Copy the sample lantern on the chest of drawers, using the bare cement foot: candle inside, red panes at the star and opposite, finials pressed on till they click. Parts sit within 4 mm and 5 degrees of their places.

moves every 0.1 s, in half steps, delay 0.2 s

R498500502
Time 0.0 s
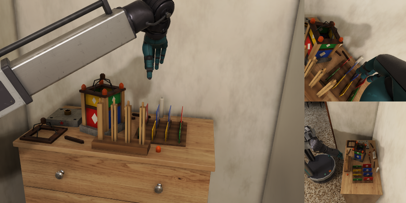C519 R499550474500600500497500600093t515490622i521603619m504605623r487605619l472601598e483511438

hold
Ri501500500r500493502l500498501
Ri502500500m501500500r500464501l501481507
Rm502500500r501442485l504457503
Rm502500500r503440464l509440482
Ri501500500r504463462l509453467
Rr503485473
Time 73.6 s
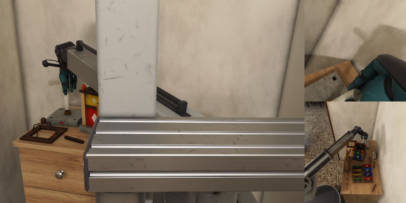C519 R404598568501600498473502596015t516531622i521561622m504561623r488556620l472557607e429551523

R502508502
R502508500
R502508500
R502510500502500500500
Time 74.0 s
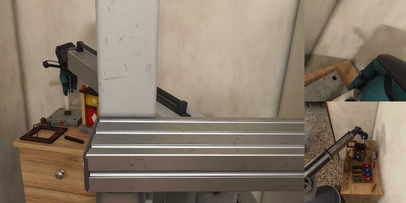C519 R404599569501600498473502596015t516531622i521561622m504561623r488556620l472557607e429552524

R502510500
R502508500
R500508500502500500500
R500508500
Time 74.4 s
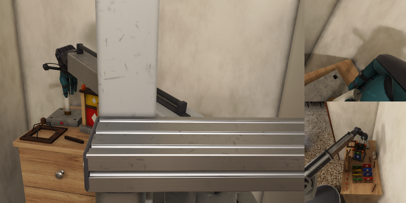C519 R404601569501600499473501596015t516531622i521560622m504561623r488556620l472557607e429554523

R502508500
R502508500
R502508502
hold
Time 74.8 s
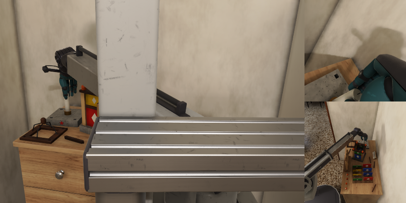C519 R404603568502600500473500596015t516531622i521560622m504561623r488556620l472557607e429556522

hold
R502504500t500508497i500497499m500494497
Rt500503499i500499500m500498499
R502506502t500499500i500501500m500501500
Rr500501500l500501500
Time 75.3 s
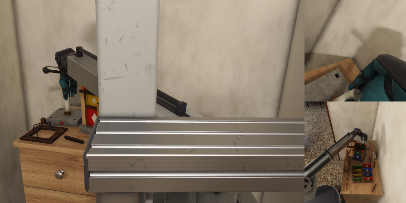C519 R404604568502600500473500596015t516531622i521560622m504561623r488556620l472557607e429556522

Rt500499500i500501500m500501500r500502500l500502500
Rt500499500i500501500m500501500r500502500l500502500
Rt500497500i500503500m500503500r500503500l500503500
Rt500495500i500507500m500507500r500508500l500508500
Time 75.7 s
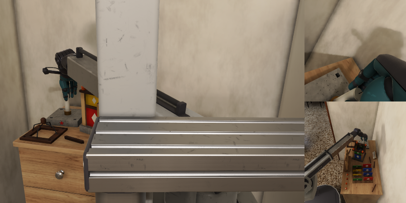C519 R404605568502600500473500596018t516529622i521562623m504562623r488556620l472558607e429557522

Rt500493500i500509500m500510500r500512500l499513501
Ri500508500l500510500
Rt500498500r500509500l501506500
R502496502l501505500
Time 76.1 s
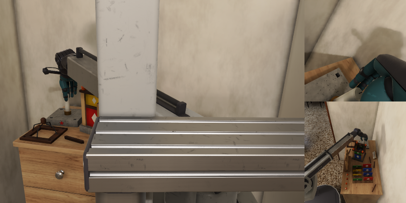C519 R404605568502600500473500596030t515524622i521569623m504569623r488565620l472567608e429557522

R502486500l501502500
R502472500l500502500
R502462502
R502458502
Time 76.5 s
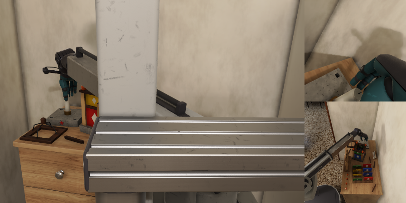C519 R404604568502600500473500596036t515522622i521573623m504573623r488573620l473574608e429556522

R502462502
R502468502
R502480502
hold
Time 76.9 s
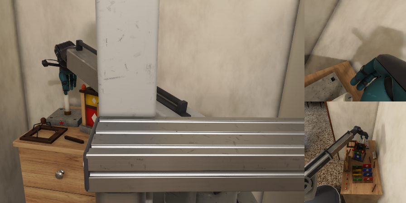C519 R404596568502600500473500596036t515522622i521573623m504573623r488574620l472575608e429549522

hold
hold
Rt500499500i500502500m500499499
Rt500492501i499509500m500491496r500495499l500499500
Rt500481502i497520499m500481488r501481492l502488499
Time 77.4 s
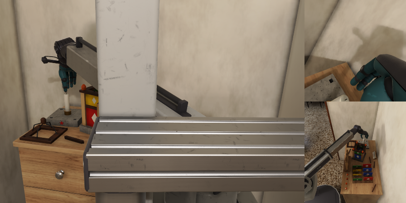C519 R404593568502600500473500596036t515522622i521573623m504573623r488574620l472575608e429547522

Rt499474501i495525497m501470476r502469479l506470490
Rt500479499i495520495m502476473r503466464l508463473
Rt500485498m501485482r503478468l506474469
Rm501494491l504488477
